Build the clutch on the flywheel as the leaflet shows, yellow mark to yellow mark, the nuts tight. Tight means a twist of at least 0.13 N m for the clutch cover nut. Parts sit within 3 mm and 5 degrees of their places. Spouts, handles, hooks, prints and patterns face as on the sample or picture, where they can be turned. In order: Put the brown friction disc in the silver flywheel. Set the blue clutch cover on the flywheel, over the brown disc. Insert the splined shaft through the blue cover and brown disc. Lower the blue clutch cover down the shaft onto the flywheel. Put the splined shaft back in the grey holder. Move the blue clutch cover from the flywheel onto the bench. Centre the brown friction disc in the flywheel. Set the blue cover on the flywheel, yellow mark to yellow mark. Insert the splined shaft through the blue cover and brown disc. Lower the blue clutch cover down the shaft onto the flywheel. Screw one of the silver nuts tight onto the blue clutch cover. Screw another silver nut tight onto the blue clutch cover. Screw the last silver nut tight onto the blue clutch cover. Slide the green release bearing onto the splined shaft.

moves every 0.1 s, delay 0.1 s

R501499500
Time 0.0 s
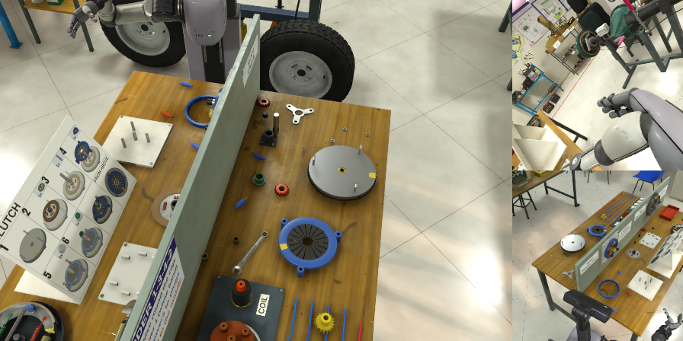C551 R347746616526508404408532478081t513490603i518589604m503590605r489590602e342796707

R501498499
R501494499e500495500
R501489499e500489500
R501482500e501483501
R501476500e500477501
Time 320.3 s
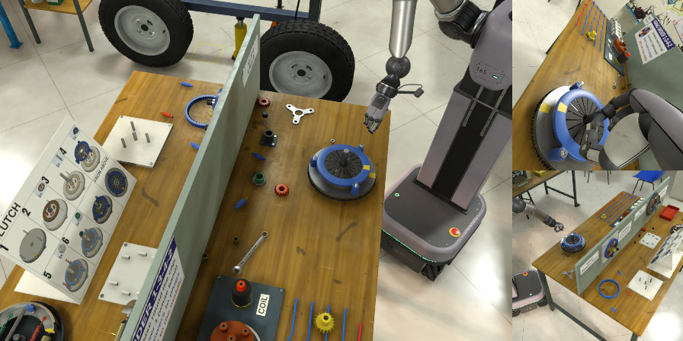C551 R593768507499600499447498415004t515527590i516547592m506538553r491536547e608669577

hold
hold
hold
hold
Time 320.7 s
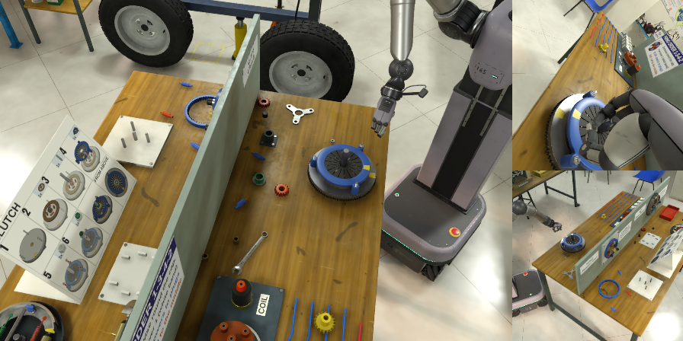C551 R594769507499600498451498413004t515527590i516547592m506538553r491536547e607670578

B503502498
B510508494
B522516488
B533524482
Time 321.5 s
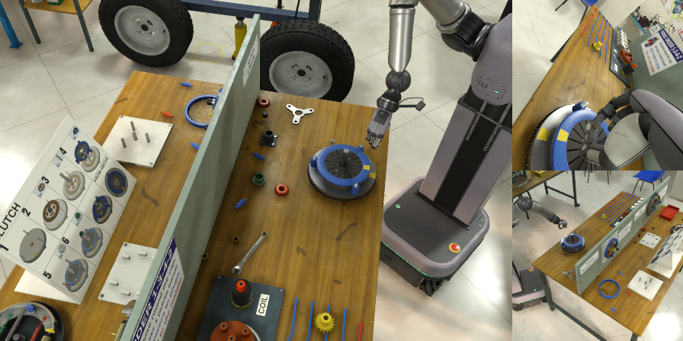C551 R586769490499600498444498417004t515527590i516547592m506538553r491536547e604670558

B548533472
B542529476
B533523481
B523516488
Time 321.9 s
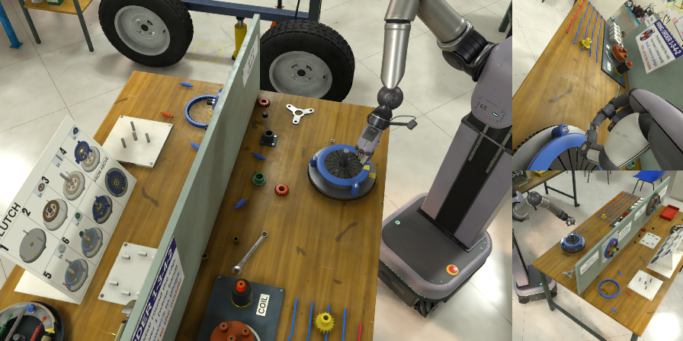C551 R575769474499600499437498422004t515527590i516547592m506538553r491536547e600670543

B510508494
hold
hold
hold
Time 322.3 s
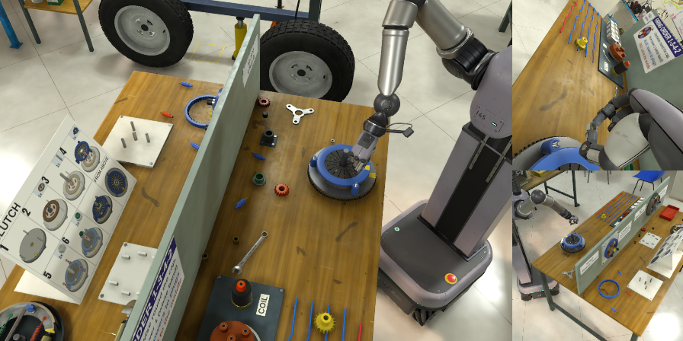C551 R574769473499600498436498423004t515527590i516547592m506538553r491536547e600670541

hold
hold
hold
hold
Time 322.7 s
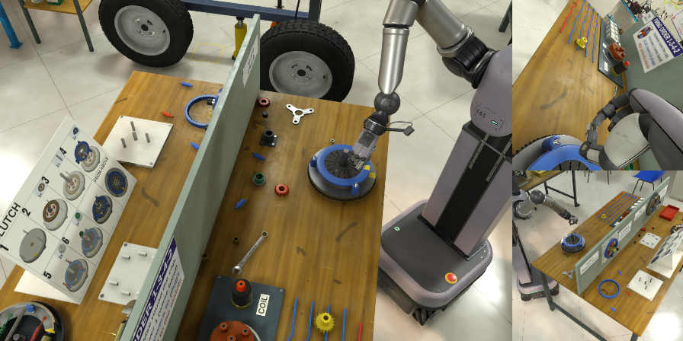C551 R574769473499600498436498423004t515527590i516547592m506538553r491536547e599670541

R501503500500492500500
R501507499500484500500
R500511499500478500500
R500513499500476500500
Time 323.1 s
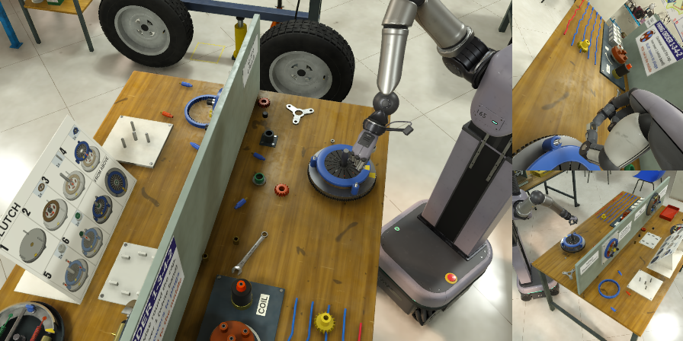C551 R574770473499600498444498417004t515527590i516547592m506538553r491536547e598672542

R500513500499475500500
R501513500499474500500
R501513500499474500500
R501513500499474500500
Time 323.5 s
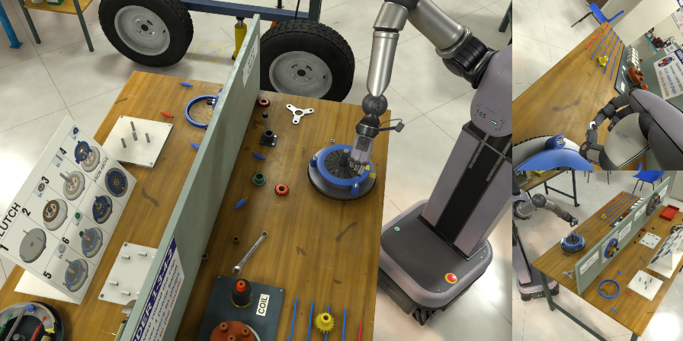C551 R574774473500600497469497405004t515527590i516547592m506538553r491536547e594676544

R501513500499475500500
R501512499499475500500
R501512499499475500500
R501512499499474500500
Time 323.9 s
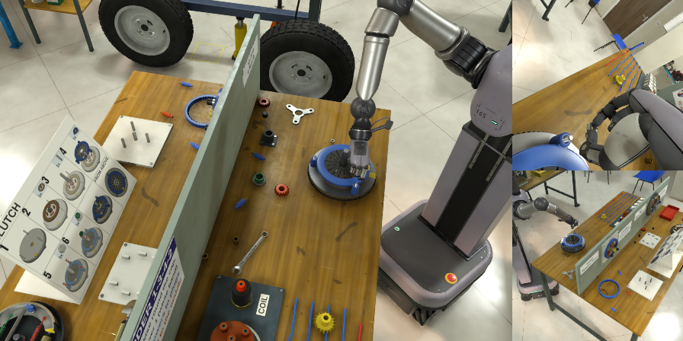C551 R574779473501600496496496400004t515527590i516547592m506538553r491536547e591682543

R501513500499474500500
R500513500499474500500e491515489
R500513500499475501500e491515487
R500512500499476501500e492514487
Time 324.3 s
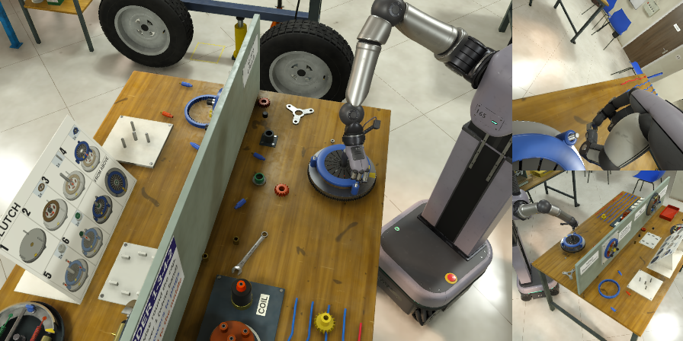C551 R574783473502600496525495403004t515527590i516547592m506538553r491536547e588687541

R501508500500483501500e494511491
R501504500500490500500e496508495
Re499503498
hold
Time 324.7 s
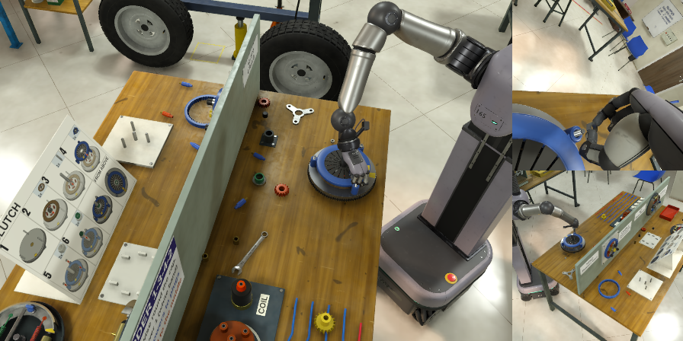C551 R574786473502600496542495409004t515527590i516547592m506538553r491536547e586689538

hold
hold
R501503500
R501507500
R501509500
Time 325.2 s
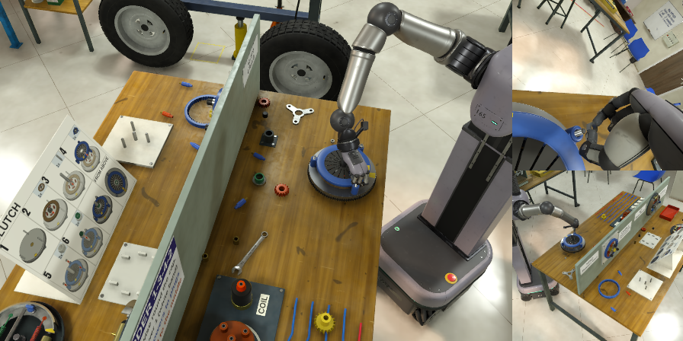C551 R574787473502600496542495410004t515527590i516547592m506538553r491536547e586690538

R501508500
R501507500
R501507500
R501507500
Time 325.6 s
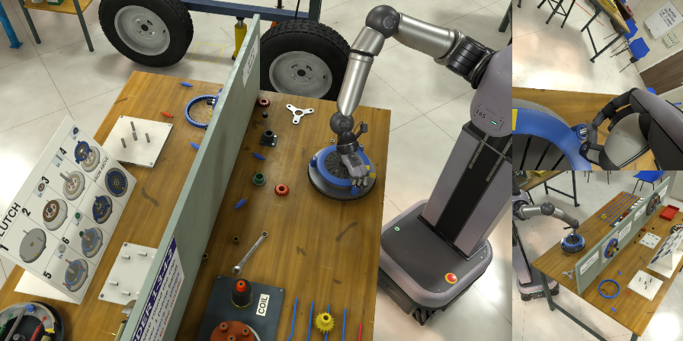C551 R574789473502600496542495410004t515527590i516547592m506538553r491536547e585692538

R501507500500501500500
R501505500500507500500t501507498i501493496r500501499
R501502500500516500500
R501500501500534500500
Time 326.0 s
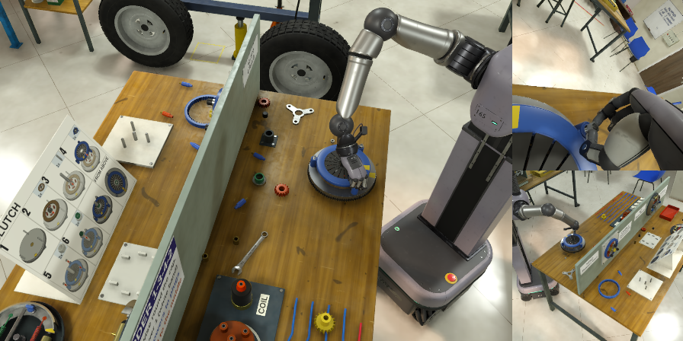C551 R574791473502600496539495408003t515527590i515548592m506538553r491536547e585693539

R500499501500551500500
R500499502500563500500
R500499502500569500500
R501499503501571500500e496527524
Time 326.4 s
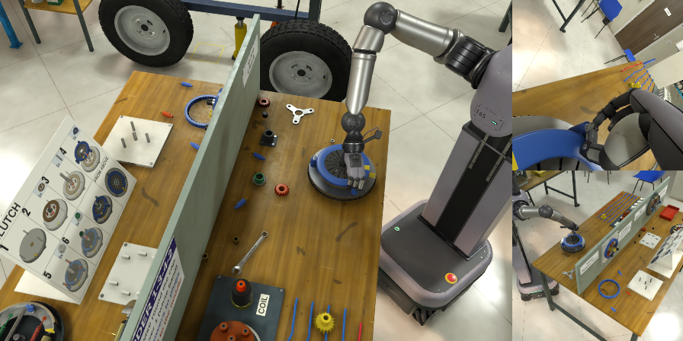C551 R573791473500600495487495401003t515527590i515547592m506538553r491537546e585694548

R501499503501572500500
R501499503501572501500
R502499502500573501500
R502499502500573501500
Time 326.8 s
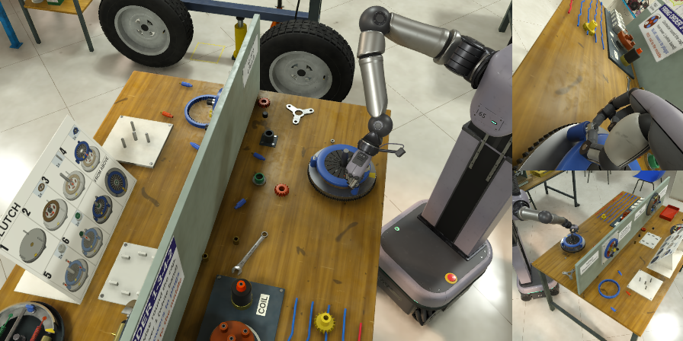C551 R573791474497600497421496439003t514527590i515547592m506538553r491537546e583702546

R502499502500573501500e494515444
R503499501501572501500
R503499501501572501500
R503499500501573501500
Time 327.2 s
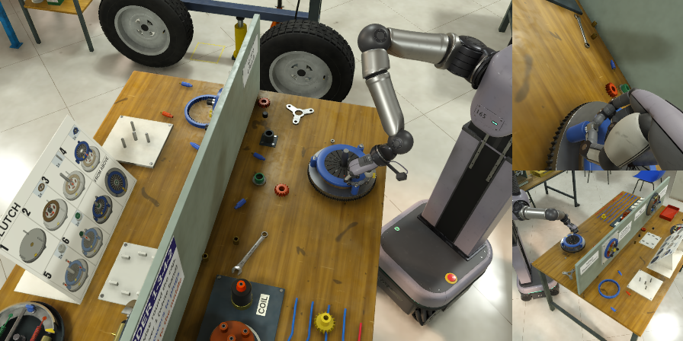C551 R574791475496600500401496515003t515527590i515547592m506538553r491537546e581706529

R503499500501573501500e503525461
R503499499501573501500
R503499499501573500500e506516470
R503499499500573500500e507507473
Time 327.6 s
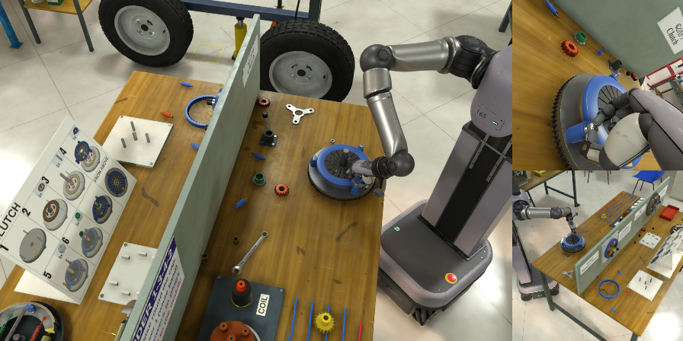C551 R575791475497600504441495581003t514527590i515547592m506538553r491537546e582713518

R502499498500573500500
R501499498500573501500
R501499498500573501500
R500499498500573500500
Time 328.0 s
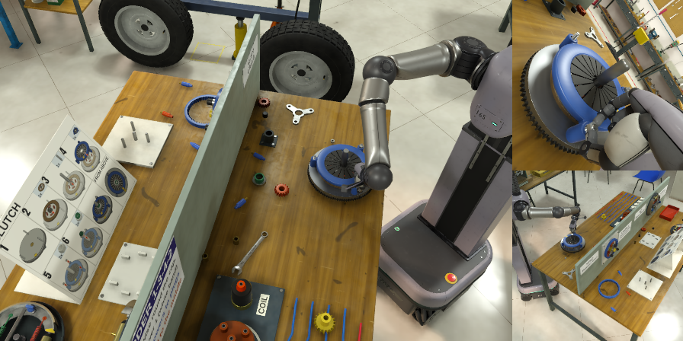C551 R575791474501600505526495596003t515527590i515547592m506538553r491537546e584716513

R500499498500573500500
R499499498500573500500
R499499498500574501500
R498499499500574501500
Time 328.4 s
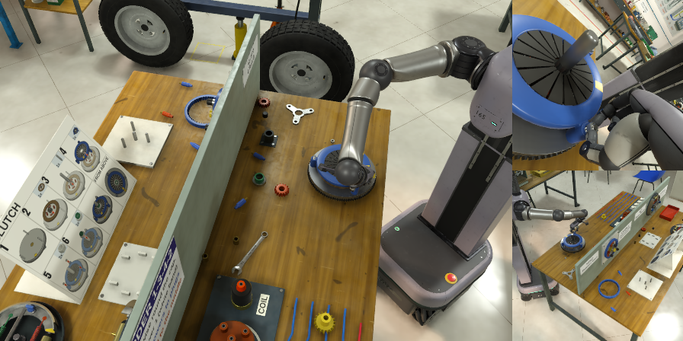C551 R576791474505600503582494557003t514527590i515547592m506538553r491537546e582720520

R498499499500574501500
R498499500499574500500
R498499500499570500500
R498499500499552500500
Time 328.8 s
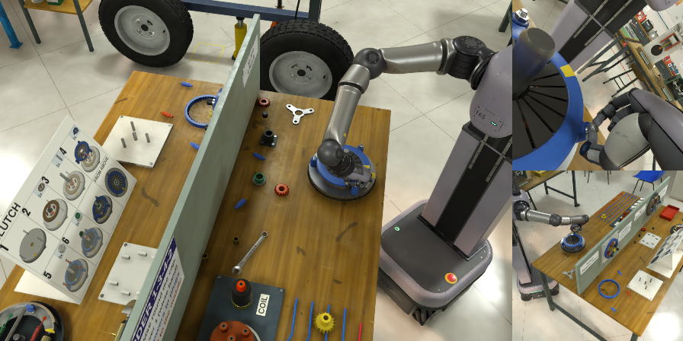C551 R575792473505600500598495481003t514527590i515547592m506538553r491537546e580719537

hold
R500499500
hold
hold
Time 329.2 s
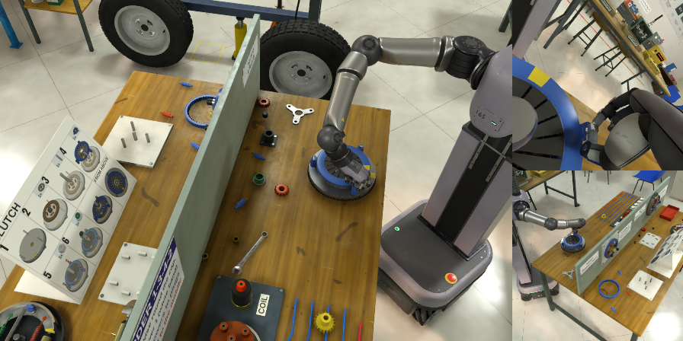C551 R575791473505600498586495449003t514527590i515547592m506538553r491537546e580719544

hold
R500499500500502501500t501504499i501496498
Rt500499500i500499500
R500499501500499500500t500498500i500501500
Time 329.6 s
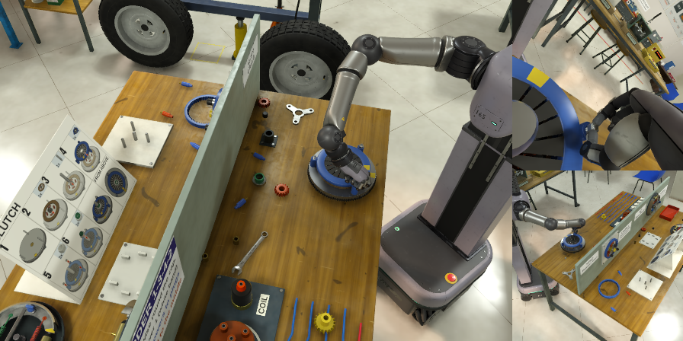C551 R575791473505600498585495448003t514527590i515547592m506538553r491537546e580719544

R501499501500492500500t500497500i500503500
R501500501500472500500t500496500i500504500
R502500500500452500500t500495500i499508499m500499502r500499502
R502500500500436500500t500498500m500500505r500498505
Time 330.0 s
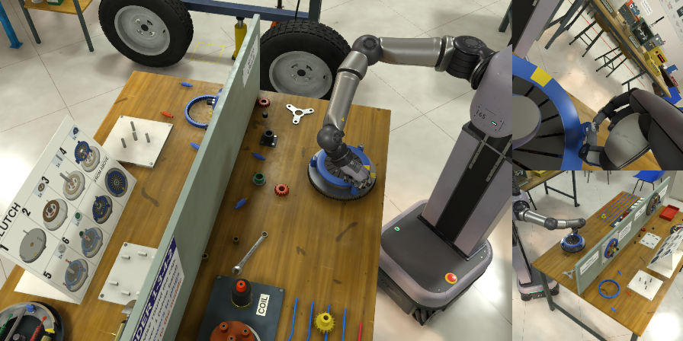C551 R574791474505600498592495461009t514523590i515551592m506538553r491537546e580719538

R503499499500429500500i499504499m500500506r501498506
R502499500500426500500m500500505r501498506
R502499501500426500500t501501500m500500504
R502499501501426500500m500499504r500500503
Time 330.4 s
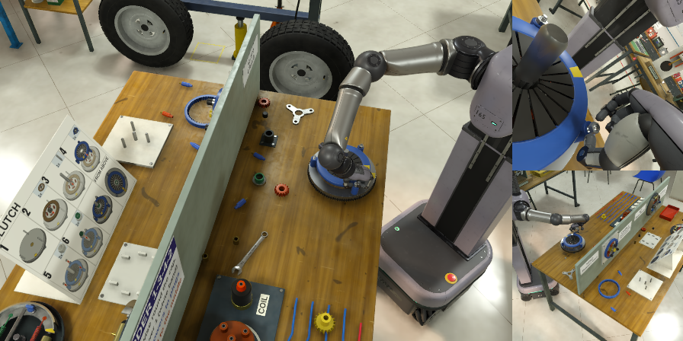C551 R575792474504600502589495545013t514522590i514557591m506537559r492534554e581720521

R502498501501426500500
R502498501501426500500e506488480
R501498501500426500500
R500499501500426500500
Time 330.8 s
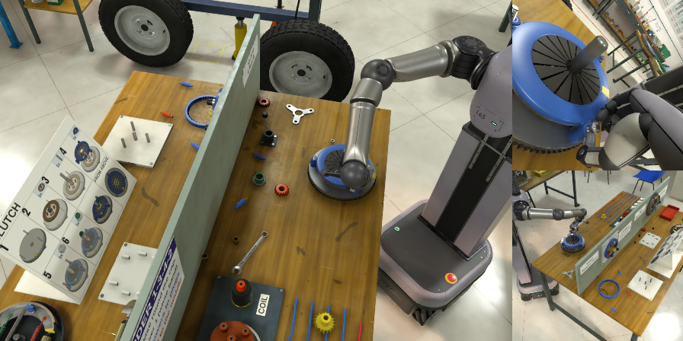C551 R575792474501600505529495596012t515522591i514557591m506536562r492534555e584717513

R500499501500425500500
R500499501501425500500
R500499501500426500500
R500499500500426500500e497477523
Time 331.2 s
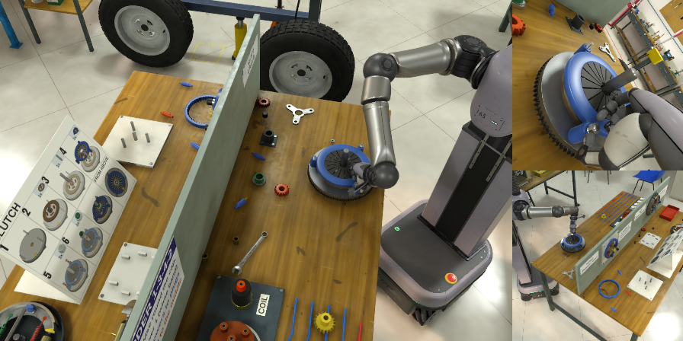C551 R574792475498600504458495591012t515522591i514557591m506536562r492534555e584709515

R500499500500426500500
R501499500500426500500
R501499499500426500500e497481545
R501499499500426500500
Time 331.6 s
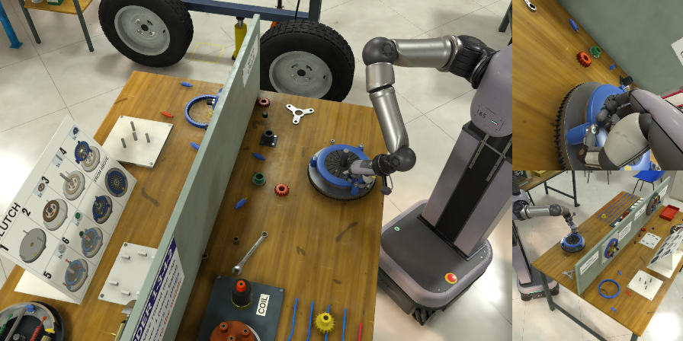C551 R574792475496600501405495532012t515522591i514557591m506536562r492534555e582702526

R501498498500426500500
R501498499500425501500
R502499498500425501500e507490554
R502499498500425501500
